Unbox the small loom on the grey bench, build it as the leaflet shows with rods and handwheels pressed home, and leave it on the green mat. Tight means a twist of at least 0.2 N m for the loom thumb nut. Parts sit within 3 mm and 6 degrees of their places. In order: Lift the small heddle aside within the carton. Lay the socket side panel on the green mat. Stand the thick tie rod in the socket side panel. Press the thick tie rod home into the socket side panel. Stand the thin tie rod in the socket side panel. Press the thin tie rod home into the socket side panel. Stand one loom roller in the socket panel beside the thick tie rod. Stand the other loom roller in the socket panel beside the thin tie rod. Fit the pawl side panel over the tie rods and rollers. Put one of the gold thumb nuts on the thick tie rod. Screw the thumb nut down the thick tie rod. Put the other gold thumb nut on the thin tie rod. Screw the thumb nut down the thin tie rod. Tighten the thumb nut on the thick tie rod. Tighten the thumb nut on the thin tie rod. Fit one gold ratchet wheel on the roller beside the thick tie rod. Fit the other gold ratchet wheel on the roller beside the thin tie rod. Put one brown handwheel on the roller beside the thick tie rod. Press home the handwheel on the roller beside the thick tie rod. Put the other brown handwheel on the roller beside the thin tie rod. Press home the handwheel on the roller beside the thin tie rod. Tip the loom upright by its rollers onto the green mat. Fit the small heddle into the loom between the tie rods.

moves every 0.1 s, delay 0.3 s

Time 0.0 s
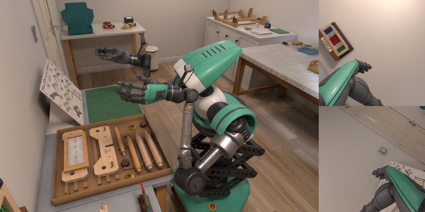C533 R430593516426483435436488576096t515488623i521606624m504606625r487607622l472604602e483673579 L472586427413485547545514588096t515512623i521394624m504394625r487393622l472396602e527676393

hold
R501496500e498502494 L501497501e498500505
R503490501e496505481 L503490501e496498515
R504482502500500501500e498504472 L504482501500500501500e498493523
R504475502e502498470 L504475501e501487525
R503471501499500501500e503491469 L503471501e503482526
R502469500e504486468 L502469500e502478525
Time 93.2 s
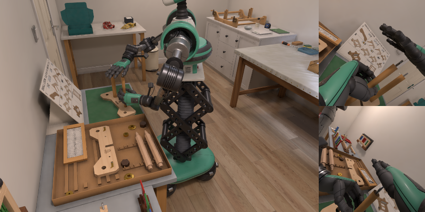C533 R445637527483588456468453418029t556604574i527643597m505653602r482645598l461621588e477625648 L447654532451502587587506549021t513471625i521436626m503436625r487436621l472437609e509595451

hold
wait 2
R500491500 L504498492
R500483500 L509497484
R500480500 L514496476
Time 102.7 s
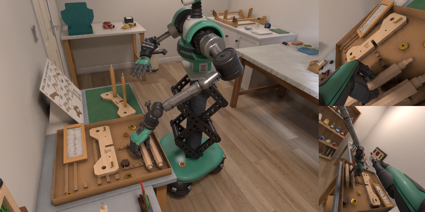C533 R478630515492588454486453413029t556604574i527643597m505653602r482645598l461621588e482622639 L478679438516599505593484532026t515475624i521435626m504434625r487436622l472435610e565583453

Lt502474491i499514495m500506497
Lm500507497
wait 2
R492493502500503500500 L500489500
R483486504500507500500 L500477500
R474479506500512500500 L500464500
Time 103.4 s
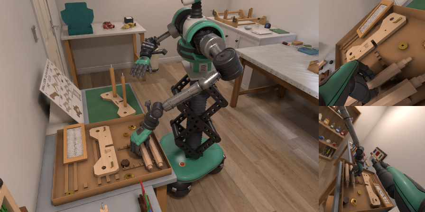C533 R478630515492588454486453413029t556604574i527643597m505653602r482645598l461621588e482622639 L478679438516599505594484531023t515473624i520435625m504435625r487436622l473438610e565583454

R469475506500515500500 L499456501
R464472507500517501500 L496450499
R462471507500518501500 L494448498e510498502
R462471507500519500500 L492447497t500476492i500516495e508500502
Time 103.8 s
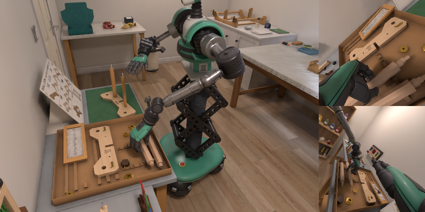C533 R470624516487588455476453415029t556604574i527643597m505653602r482645598l461621588e481620639 L478669438516599505593484532023t516472624i520434626m503435625r488436622l473438610e570580454

R462471508500519500500 L491448497
R463473512500519501500 L491453497499500499500
R462475517500519501500 L491457498
R464482524500519501500 L493466499
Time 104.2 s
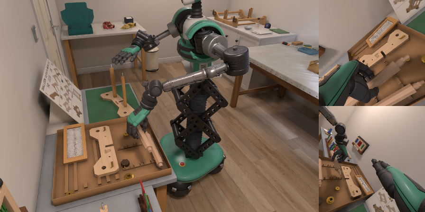C533 R454612519477588459455453424029t556604574i527643597m505653602r482645598l461621588e478616635 L476648437515599505593484532023t516472624i520434626m503435625r488436622l473438610e573579455

R467488531500519501500e497492509 L496476499
R473495538500519501500e499498516 L498487499
R480500542500519500500e501501519
R491507545501519500500e503506521 Lt499476492
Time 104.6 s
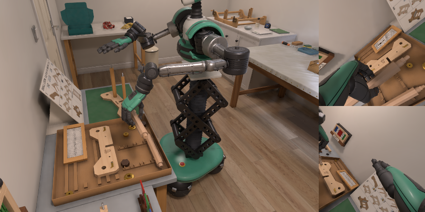C533 R439604528466588467437453438029t556604574i527643597m505653602r482645598l461621588e476612635 L473632437516599504593484532023t516472624i521434626m503435625r488436622l473438610e571579455

R501509545501519500500
R513513543501519500500
R521515540500518500500
R524516537501517500500
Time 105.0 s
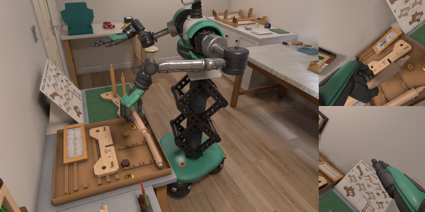C533 R432604545459588477423453457029t556604574i527643597m505653602r482645598l461621588e478614643 L472630436516599504593483532023t516472624i521434626m503435625r488436622l473438610e571579455

R522514533501516500500
R518511525501512499500
R513509518501507499500
R507506510501503499500
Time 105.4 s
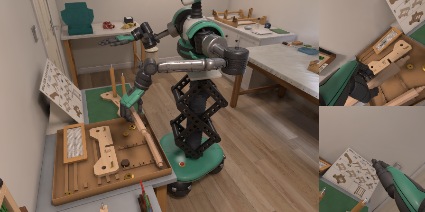C533 R439610562454588488415452478029t556604574i527643597m505653602r482645598l461621588e481619650 L472630436516599504593484532023t515472624i521434626m503435625r488436622l473438610e571579455

R503502504 Lt498476492m501507498
hold
hold
hold
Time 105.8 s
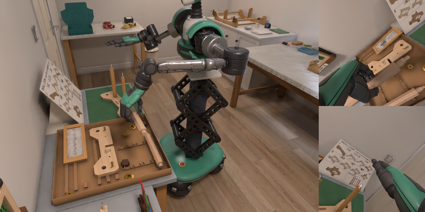C533 R444613568453588492413453487029t556604574i527643597m505653602r482645598l461621588e483620652 L472630436516599504593484532023t515472624i521434626m504435625r488436622l473438610e571579455

B505498500
B514493500
B525489500
B533485500
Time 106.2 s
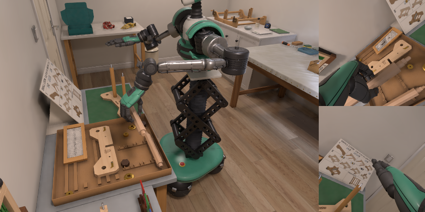C533 R444613568454588493413453486029t556604574i527643597m505653602r482645598l461621588e482620651 L472630436516599504593484532023t515473624i521435626m504435625r488436622l473438610e571579455

B537484500
L497500501 B537483500
B533485500
Li500514496r500506498 B527488500
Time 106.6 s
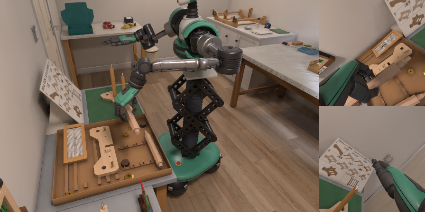C533 R433612572453588493413453486029t556604574i527643597m505653602r482645598l461621588e470620656 L462630440516599504593484532023t515473624i521435626m504435625r488436622l473438610e558579459

B517492500
hold
hold
hold
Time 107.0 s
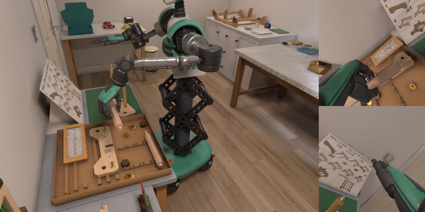C533 R419613576454588493413453486029t556604574i527643597m505653602r482645598l461621588e458620659 L447630444516599504593483532023t515473624i521435626m504435625r487436622l473438610e546579463

hold
hold
hold
hold
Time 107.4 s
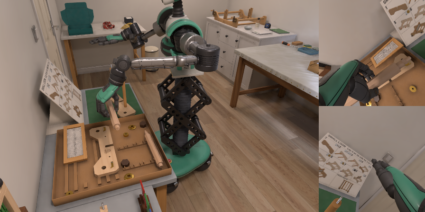C533 R420612576453588493413453486029t556604574i527643597m505653602r482645598l461621588e458620659 L448630444516599504593484532023t515473624i521435626m504435625r487436622l473438610e546579463

hold
hold
hold
hold
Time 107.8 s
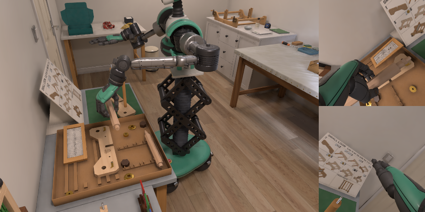C533 R419613577454588493413453486029t556604574i527643597m505653602r482645598l461621588e458620660 L447630445516599504593483532023t515473624i521435626m504435625r487436622l473438610e546579463

hold
Le501494501
hold
Le500489501
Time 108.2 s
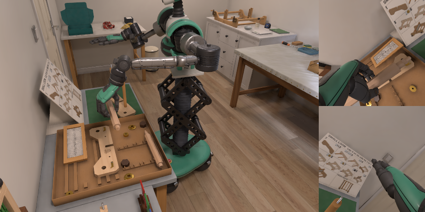C533 R419613576454588493413453486029t556604574i527643597m505653602r482645598l461621588e458620660 L447630445516599504593484532023t515473624i521435626m504435625r487436622l473438610e546579463

Le500488501
Le499487501
Le498488501
Le500486502
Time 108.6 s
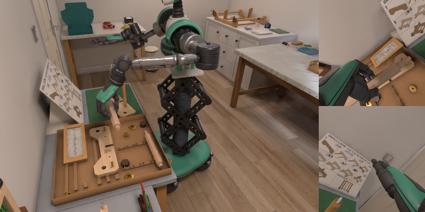C533 R419612576454588493413453486029t556604574i527643597m505653602r482645598l461621588e458620659 L447630445516599504593484532023t515473624i521435626m504435625r487436622l473438610e546575463

L500500501501499500500e499488502
L496499505503497502500e498492501
L491498510506494504500e498497500
L486497516510489507500
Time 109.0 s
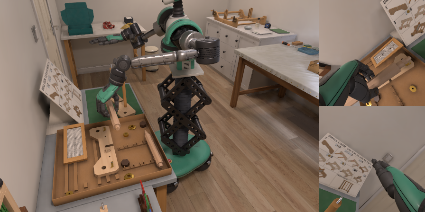C533 R419613576454588493413453486029t556604574i527643597m505653602r482645598l461621588e458620660 L447630445516599504593484532023t515473624i521435626m504435625r487436622l473438610e546570464

L482497522515485509500
L477495527519482510500
L475494529522481510500
L477493528522481509500
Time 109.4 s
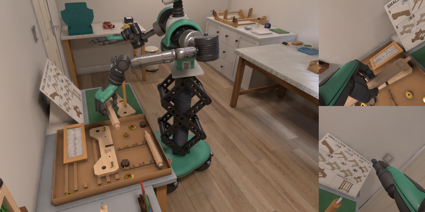C533 R419613576454588493413453486029t556604574i527643597m505653602r482645598l461621588e458620660 L443630450508598516590486541023t515473624i521435626m504435625r487436622l473438610e545569464

L480492526522481508500
L480491526523482507500
L480491525524481507500
L481490524525481506500
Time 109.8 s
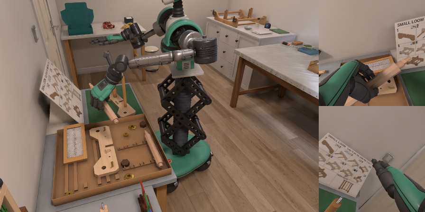C533 R419613576454588493413453486029t556604574i527643597m505653602r482645598l461621588e458620660 L432627462487589544579483559023t515473624i521435626m504435625r487436622l473438610e543572463

L482490523526482505500
L484489521526483504500
L485489519526483503500r501507497
L486489517526483502500
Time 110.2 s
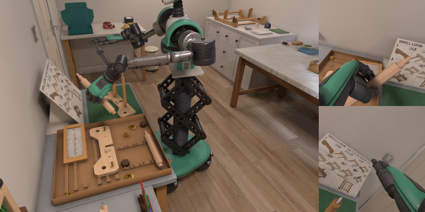C533 R419613576454588493413453486029t556604574i527643597m505653602r482645598l461621588e458620660 L424623473465568565564467569023t515473624i521435626m504435625r487436622l473438610e541573462

L487490516527484502500
L488490515527485501500
L489490514527485500500m500507496r501506498
L489490513527485499500
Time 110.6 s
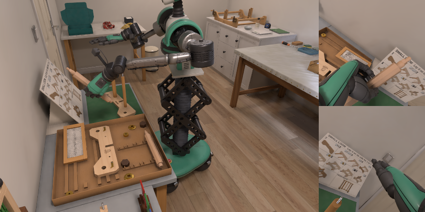C533 R419613576454588493413453486029t556604574i527643597m505653602r482645598l461621588e458620660 L416617481446540574550444566023t515473624i521435626m504435625r487436622l473438610e540575462

L490491512528485499500
L491492511529485498500
L492493509529486498500
L493493508528487498500
